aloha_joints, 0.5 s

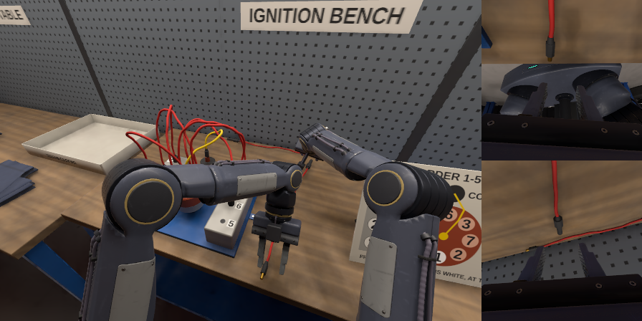R joints -4 44 1 61 -53 45 -123, 732 -282 957, 61 -27 -74, 49 87 9, 50. L joints -36 47 11 81 0 95 32, 299 -74 931, -55 12 -83, -34 -93 9, 43. Torso joints 405. Base. Camera 60 0 1433, 80 1 -60, 1 -100 0
[-0.634, 0.812, 0.195, 1.409, -0.008, 1.663, 0.551, 0.39, -0.065, 0.762, 0.019, 1.067, -0.920, 0.789, -2.145, 0.45, 0.405, 0.000, 0.000, 0.000]

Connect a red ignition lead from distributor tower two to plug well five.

[-0.583, 0.963, 0.139, 1.229, 0.059, 1.841, 0.647, 0.40, -0.060, 0.997, -0.048, 0.769, -0.963, 0.855, -2.135, 0.45, 0.405, 0.000, 0.000, -0.001]
